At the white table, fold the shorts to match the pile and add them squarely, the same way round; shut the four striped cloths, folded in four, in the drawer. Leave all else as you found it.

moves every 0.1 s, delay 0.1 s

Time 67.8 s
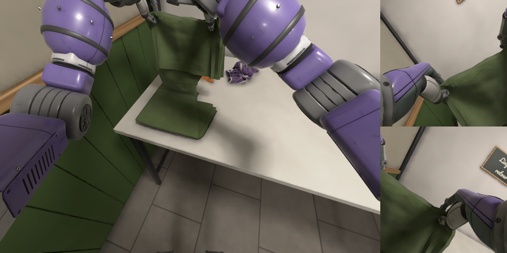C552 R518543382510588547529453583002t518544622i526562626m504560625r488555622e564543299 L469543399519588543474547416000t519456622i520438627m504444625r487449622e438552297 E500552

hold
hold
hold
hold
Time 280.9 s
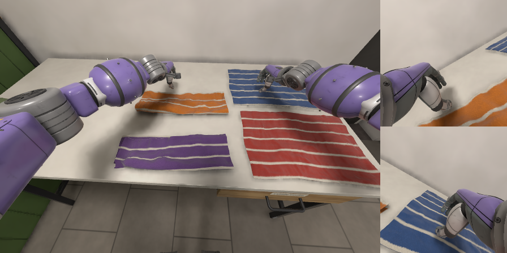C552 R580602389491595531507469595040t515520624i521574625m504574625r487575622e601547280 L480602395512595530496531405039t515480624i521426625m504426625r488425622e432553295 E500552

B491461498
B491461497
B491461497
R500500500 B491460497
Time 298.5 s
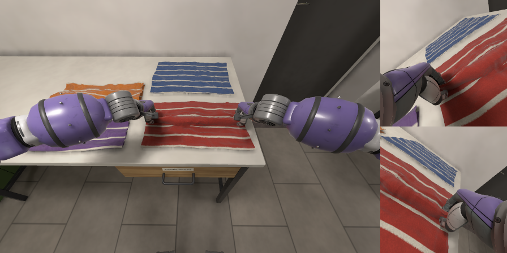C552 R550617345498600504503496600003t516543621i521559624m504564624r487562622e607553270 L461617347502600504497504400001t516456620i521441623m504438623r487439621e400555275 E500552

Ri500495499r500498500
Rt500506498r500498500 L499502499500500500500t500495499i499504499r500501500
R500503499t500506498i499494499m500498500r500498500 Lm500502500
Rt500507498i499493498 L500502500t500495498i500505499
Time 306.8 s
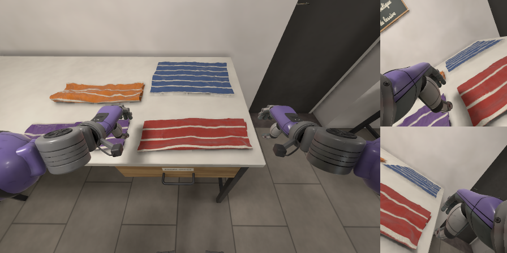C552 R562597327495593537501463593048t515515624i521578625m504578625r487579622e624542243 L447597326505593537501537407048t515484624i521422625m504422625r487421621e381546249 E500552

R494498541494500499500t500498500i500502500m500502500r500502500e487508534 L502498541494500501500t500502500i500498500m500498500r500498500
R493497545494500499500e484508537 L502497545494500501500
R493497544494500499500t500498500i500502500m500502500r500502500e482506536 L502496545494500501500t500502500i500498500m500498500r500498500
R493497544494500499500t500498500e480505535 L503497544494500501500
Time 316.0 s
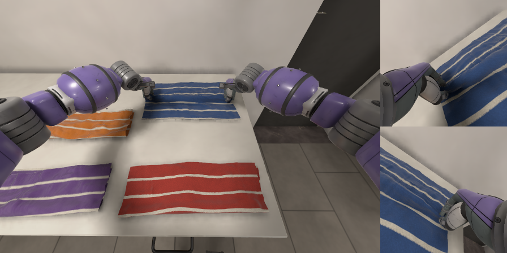C552 R543614379498600506502494600000t516544622i522557624m504555623r487554622e584554289 L453614381502600506497506400000t516457622i521443625m504444623r487446622e417553289 E500552

R500478495503500500500r500499500 L501478494503499499500
R501480492504500500500i499491497 L501480491504500499500r500501500
R502480490505500501500t501510496i499491497m500498500r500499500 L501480489505500499500
R502481488505499501500 L501481487505500499500
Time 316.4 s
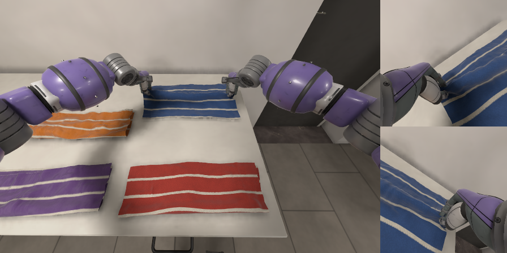C552 R544604377498599511502489599000t516544622i521557625m504555624r487553622e589551287 L454604378503599511498511401000t516457622i521443625m504444623r487446622e412550287 E500552

R502482488505499501500r500499500 L502482487505500499500
R502482488505500501500m500498499e516493490 L501482487506500499500
R502482488506500501500i500491497 L501482487506500499500
R502482488506500501500 L501482487505499499500
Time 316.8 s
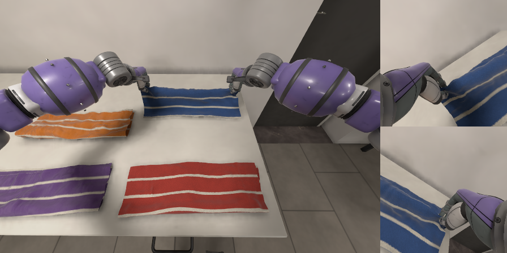C552 R544596372496598519502481598000t516544622i521556625m504554624r487552622e596549283 L454596373504598520499520402000t516457622i521443625m504444623r487447622e404549282 E500552

R502482488505500501500 L502482487505499499500
R502483487505499501500 L502483486505500499500e488494491
R502485485505499500500 L501485484505500499500
R502488483505500500500 L501487482505500499500
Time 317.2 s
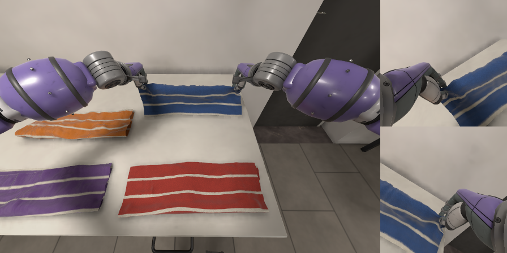C552 R545588367495596528501472596000t516544622i522556625m504554624r487552622e602548278 L455588367505596527500528404000t516457622i521443625m504444623r487447622e399547277 E500552

R502489482505500500500 L501489480506499500500
R502490481505499500500 L502491480505499500500
R502490481506499500500 L502491480505500500500
R502492482505500500500m500498499 L501491481505500500500
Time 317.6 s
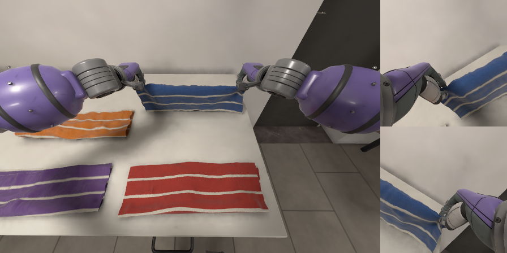C552 R546583359495593536501464593000t516544622i522556625m504554624r487552622e608547272 L456583359505593536501536407000t516457622i521443625m504444623r487447622e394547272 E500552

R501493486504500500500e508496491 L501493484504499500500
R501495491 L501495490503499500500
R501498496501500500500 L501498496
L500500499
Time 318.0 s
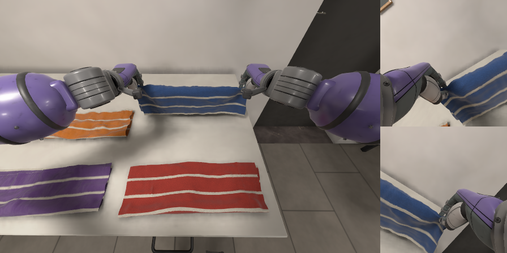C552 R547580354495591540501460591000t516544622i522556625m504554624r487552622e611546268 L456580353505591541502541409000t516457622i521443625m504444623r487447622e391547268 E500552

hold
hold
hold
hold
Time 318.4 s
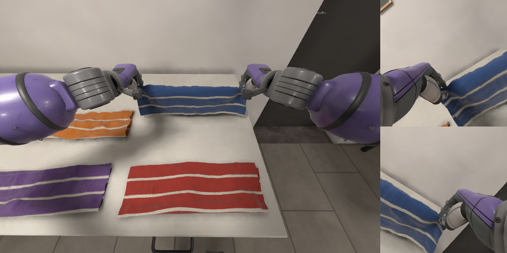C552 R547580353495591541501459591000t516544622i522556625m504554624r487552622e612546267 L456580353505591541502541409000t516457622i521443625m504444623r487447622e391547268 E500552

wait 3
R500505498502500500500 L500505498502500500500
R500512495504500500500 L500512495504500500500
R500519492506500500500 L500519492506500500500e497509491
R500523490508500500500 L500523490507500500500
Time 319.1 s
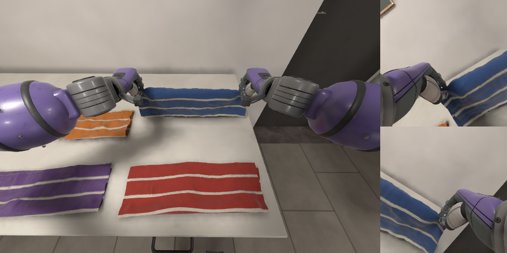C552 R547584352495590544501456590000t516544622i522556625m504554624r487552622e612548266 L456584352505589544502544410000t516456622i521443625m504444623r487447622e391549267 E500552

R500523485507500500500 L500523485507500500500
R500520482506500500500 L500520482507500500500
R499518480506500500500 L500518480506500500500
R500518479506500500500 L500518479505500500500
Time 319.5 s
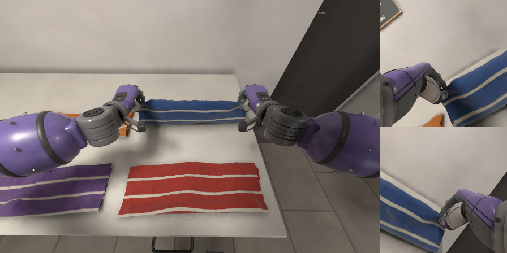C552 R547593346495584553501447585000t516544622i522556625m504554624r487552622e613554261 L456593346505584554502554416000t516456622i521443625m504444623r487447622e389555261 E500552

R500518479506501500500 L500517479505500500500
R500519478505501500500e502508488 L500518479506500500500
R500518478505500500500 L500519479506500500500
R500517479505500500500 L500518478506499500500
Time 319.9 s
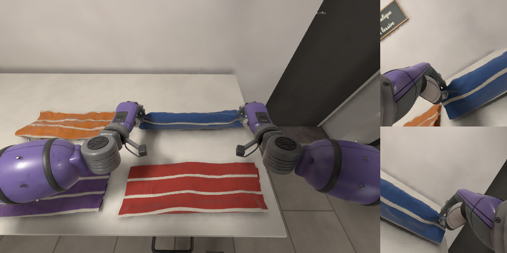C552 R547600337495580560502440580000t516544622i522556625m504554624r487552622e614559255 L456601337505579561502561420000t516456622i521443625m504444623r487447622e388560255 E500552

R500517479505500500500 L500516478505499500500e499508490
R500516477505500500500 L500516477504500500500
R500514477505500500500 L500514477504500500500
R500513477504500500500 L500513477504500500500
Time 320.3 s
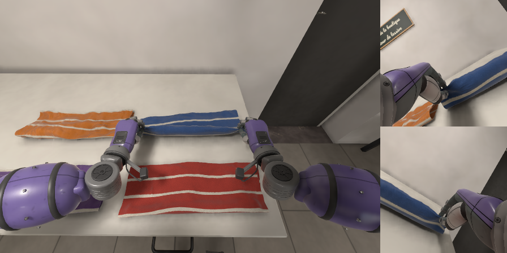C552 R547607327495575566502434575000t516544622i522556625m504554624r487552622e615562249 L456607327505575566502566425000t516456622i521443625m504444623r487447622e388563250 E500552

R500514476504500500500 L500514477504500500500
R500513478504500500500 L500513478504500500500
R500511482503500500500e499505495 L500511481504500500500
R500508486502500500500 L500508486
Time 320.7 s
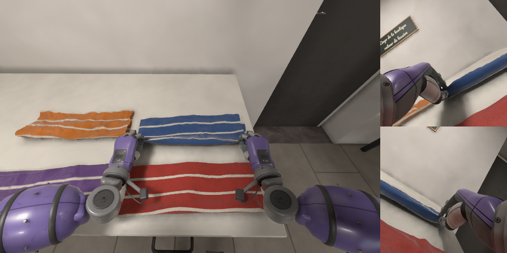C552 R547613318495571571502429571000t516544622i522556625m504554624r487552622e615566244 L456612317505571571502571429000t516456622i521443625m504444623r487447622e388567244 E500552

L500504494501500500500
R500501498
hold
L500500500
hold
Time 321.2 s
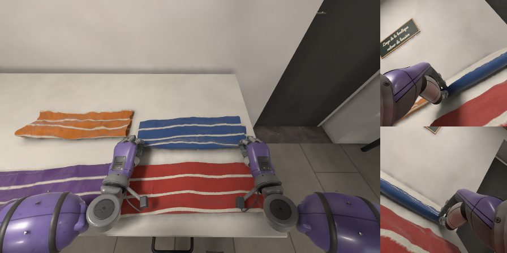C552 R547614315495570572502428570000t516544622i522556625m504554624r487552622e615566243 L456614315505569572502572431000t516456622i521443625m504444623r487447622e388568243 E500552

hold
Rt501509497
Rt500508497i499493497
Rt500507498i499493498m500499500 Lt501493497m500501500
Rt500501500i499497499m500501501r500503500 L500499500t500499500i500504499m500500501r500497500
R500499500t499492502i499503500m500506501r500508500 Lt499508502i500498500m500496501r500493500
Rt499489502i500504500m500506501r500509500 L500499500t499510502i500496500m500495501r500492500
R500499500t499489501i500505500 L500499500t499510502i500496501m500496501r500495500
Rt500495500i500502500m500502500 Lt500505501
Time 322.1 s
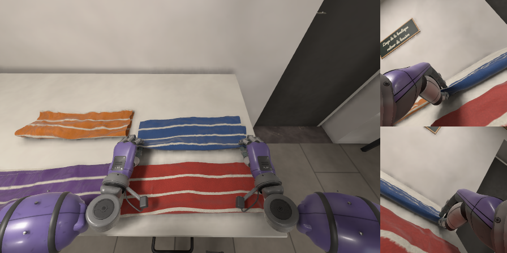C552 R547613315495570572502428570006t515538624i521559625m504559625r487559622e615566243 L456613315505569572502572431006t515463623i521441625m504441624r487441621e388568243 E500552

hold
hold
Rt500497500i500503500m500503500r500503500 Lt500502500i500498500m500497500r500497500
R500499500
Rr500502500 L500499500t500502500
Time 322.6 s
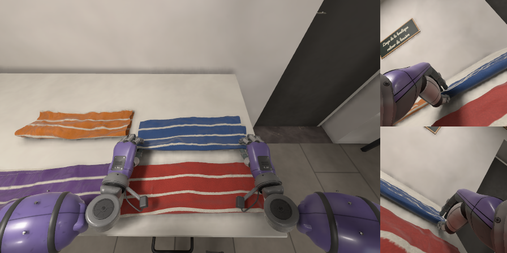C552 R547613315495570572502428570016t515531624i521562625m504562625r487563622e615566243 L456613315505569572502572431016t515468624i521438626m504438625r487437621e388568243 E500552

hold
Rt500498500i500503500m500503500r500502500 Lt500503500i500497500m500497500r500497500
hold
Ri500502500m500502500r500502500
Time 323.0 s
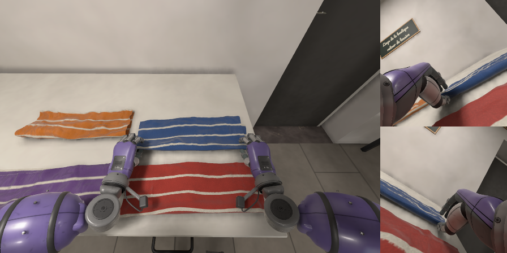C552 R547613315495570572502428570021t515529624i521565625m504565625r487565622e615566243 L456613315505569572502572431021t515471624i521436626m504435625r487434622e388568243 E500552

hold
R500499500t500498500i500501500m500501500r500502500 Lt500502500i500498500m500499500r500499500
L500499500
hold
hold
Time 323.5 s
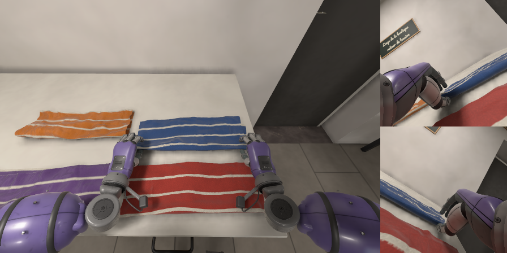C552 R547613315495570572502428570025t514527624i521567625m504567625r487568622e615566243 L456613315505569572502572431026t514474624i521433626m504433625r487432622e388568243 E500552

hold
R506500498498500500500t501498500i500502500m500502500r500501500 L494500498498500500500t501501500i500499500m500498500r500498500
R512499496495500500500t501496500i500503500m500503500r500503500 L488499495495500500500t501502500i500498500m500497500r500497500
R518498493492500500500t500495500i500504500m500504500r500504500 L482498493492500500500t500504500i500496500m500496500r500496500e486476495
R522496492490500500500t500497500 L478496492490500500500t500502500i500498500m500498500r500498500
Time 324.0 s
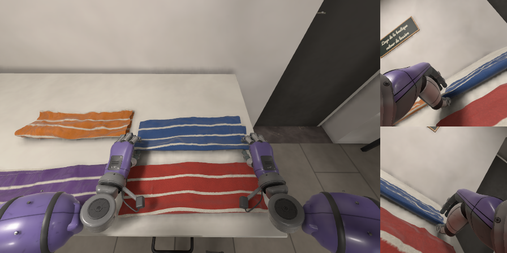C552 R549613314495572569501431572029t515525624i521569625m504569625r487569622e617563242 L454613314505572569502569428028t515475624i521432626m504431625r487431622e386565241 E500552

R519491497488500500500t500497500i500503500m500503500r500503500 L481491497488500500500t500504500i500497500m500497500r500497500
R512485502487500500500t500497500i500503500m500503500r500503500 L489485502487500500500t500502500
R506481506487500500500 L494481506486501500500t500503500i500497500m500497500r500497500
R504480507486499500500i500502500m500502500r500502500 L496480507486501500500
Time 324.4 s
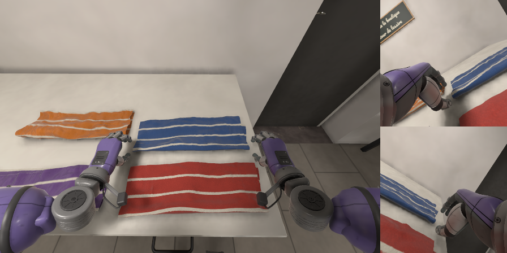C552 R557610312495583556502444583037t515521624i521573625m504573625r487574622e622551239 L446610312505582556502556417036t515479624i521428626m504428625r487427622e380553239 E500552

R504480507486499500500 L496480507486500500500t500502500i500498500m500498500
R503481506487500500500t500499500i500501500m500501500 L497481507487500500500t500502500r500499500
R502484506489500500500 L497484506489500500500
R502489504492500500500 L498489504492500500500
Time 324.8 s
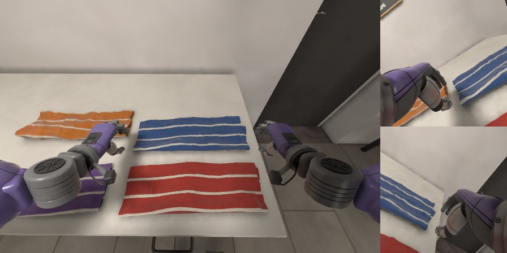C552 R559601315495592538501462592040t515519624i521575625m504575625r487575622e624543239 L445601314505592538502538408040t515481624i521425626m504425625r487425622e378545240 E500552

R501494502495500500500 L499494501495500500500
hold
R500500500
hold
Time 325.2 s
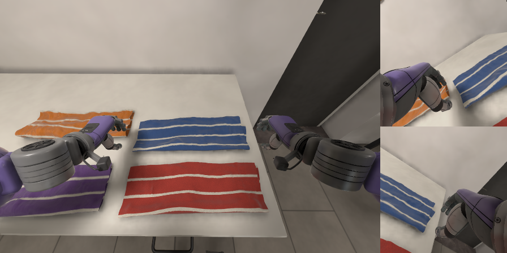C552 R559598315495595530501470595041t515519624i521575625m504575625r487575622e625541239 L444598315505595531501531405041t515481624i521425626m504425625r487425622e377542240 E500552

Rt500499500m500501500r500501500 L501500501
R498501504499500500500 L506501504499500500500
R496502509498500500500t500498500i500501500 L512501508498500500500t500501500i500499500m500499500r500499500
R494502515496500500500 L519502513496500500500
R491502518495500499500i500502500m500501500r500501500 L524503516495500501500
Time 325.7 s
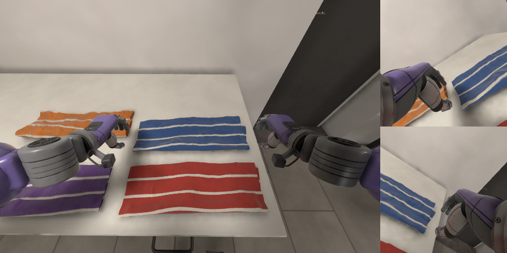C552 R558599317495596529501471596042t515518624i521575625m504576625r487576622e624542241 L447599317505595529501529404042t515482624i521425626m504425625r487424622e379545244 E500552

R490503520495500499500i500501500 L527503518495501501500e518516535
R490503520495500500500t500499500i500501500m500502500r500502500e490508524 L527503518494501500500
R491502520494500500500i500501500m500501500 L527502517494500500500
R490502519494500500500t500498500m500501500 L527502517495500501500t500501500i500499500r500499500
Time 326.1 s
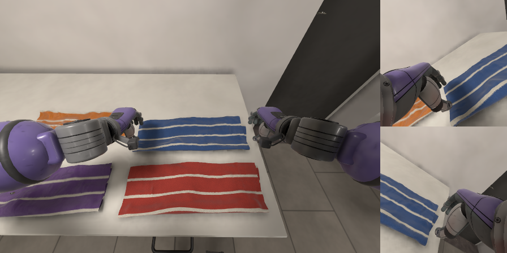C552 R554600325495598522500478598045t515517624i521577625m504577625r487577622e620547251 L458600324505598521501521402043t515482624i521424626m504424625r487424622e386552258 E500552

R490502519495500499500i500501500 L527502518495500501500
R490503520495500499500i500501500m500501500r500501500 L526503517495500500500m500499500
R490504519495499500500i500501500 L526504517495500500500
R491505518495499500500 L526506517494500500500
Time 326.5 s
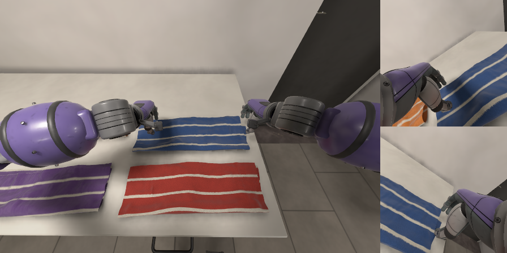C552 R550601333496599513500487599048t515515624i521578625m504578625r487578622e615550260 L469601331504599513500513401044t515483624i521424626m504424625r487423622e397557271 E500552

R491511516495500499500 L525511516495500501500e526504522
R491516515495500499500 L522516515496500501500
R491519514495500499500 L521519514495500501500
R492519513496500499500 L521518513495500501500
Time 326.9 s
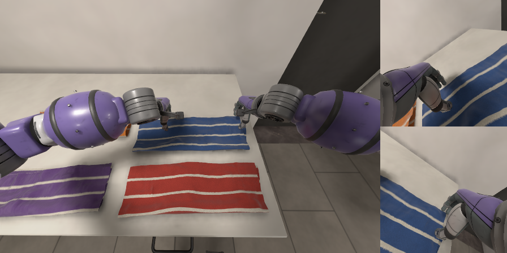C552 R546606340497600505500495600048t515515624i521578625m504579625r487579622e609553268 L480606338503600505501505400045t515483624i521423626m504423625r487423622e408559280 E500552

R493515510497500499500 L517514511497500500500
R495510507497500500500 L512510508498500500500
R497505504 L506506504
hold
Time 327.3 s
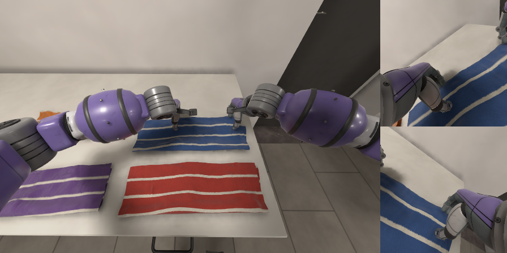C552 R543612344498600499499501600048t515515624i521578625m504579625r487579622e603556273 L487612342502600499501499400045t515483624i521423626m504423625r487423622e418562285 E500552

hold
hold
L500500500
hold
R500502500 L500502500
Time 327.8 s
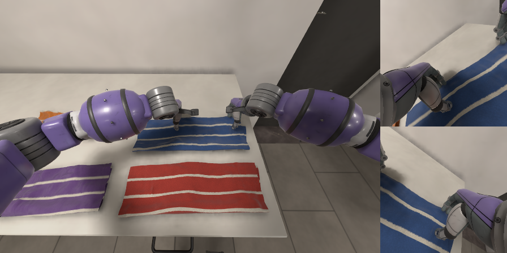C552 R543613345498600499500501600048t515515624i521578625m504579625r487579622e603556273 L488613343502600499500499400045t515483624i521423626m504423625r487423622e418562285 E500552

R500504500 L500504500
R500507500 L500507500
R500508500e499500501 L500508500
R500507500 L500507500
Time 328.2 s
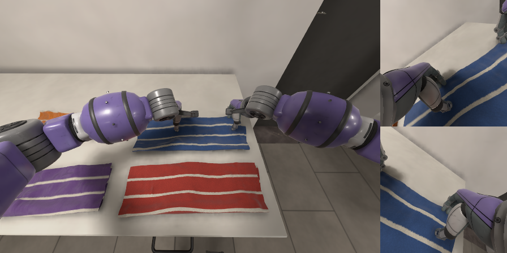C552 R543615345498600498500502600048t515515624i521578625m504579625r487579622e603557273 L488615343502600499500499400045t515483624i521423626m504423625r487423622e418563285 E500552

R500504500 L500505500
R500503500
hold
Lm501500500
Lt501500500
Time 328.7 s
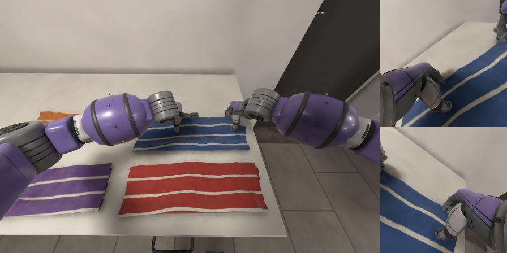C552 R543616345498600499500501600048t515515624i521578625m504578625r487579622e602557274 L488616343502600500500500400044t515483624i521424626m504423625r487423622e419564284 E500552

Rt501501500r500498500 Li500501499r500502500
R500502499i500499500m501500500r500499500 Lt501499500m500501500r500501500
R500502498500500500500t500503500i500497500m501498500r500497500 L500502499t500497500i500503500m500502500r500503500
R500502497t500504500i500498500m500499500r500495500 L500502498500500500500t500496500i500501500m500501500r500505500
R500502496500500500500t501510499i500495499m500498500 L500502497t501490499i500505500m500502500
R500502497t501516498i500491499m500496500r500496500 L500502497t502483497i500509499m500504499
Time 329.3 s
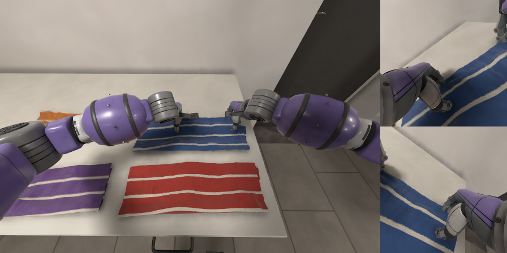C552 R543616345498600500500500600045t515517624i521576625m504577625r487576622e603557273 L488616342502600500500500400041t514482624i521426625m504425625r487426622e419564284 E500552

R501502497501500500500t501516497i499491499m500495499 L500502497501500500500t502483496i500509498m500505499r500502500
R501502497t501512497i499493499m500494499r500496500 L500502497t501487497i500508498m500506499r500504500
R500501496t501508498i500494499m500494499r500495500 L500501496501500500500i500506499m500505500r500505500
R500501496501500500500t500506499i500495499m500495500r500495500 L499501497t500496500i500505500m500504500
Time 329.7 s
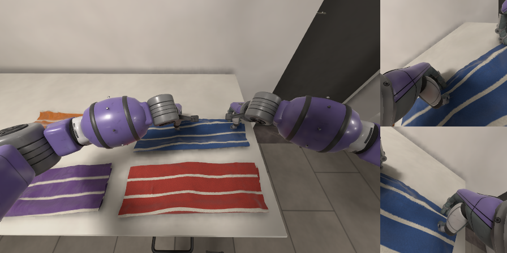C552 R543616343498600501499499600021t516534621i520567624m504572624r487571622e603557272 L488616341502600501500501400016t516464621i521435623m504430624r487431622e418565283 E500552

R501501496t500504500i500496500m500496501r500496500 L499500497t500500501i500502501r500504500
R501500497t500504500i500496500m500496501r500497500 L500500497500500500500t498510504i500496502m500499502
R500501497t500504500i500496500m500496500r500496500 L500501497t498506504i500500502m500502502r500504500
R500501497t500504499i500495499m500496499r500496500 L500501497t499504502i500502501
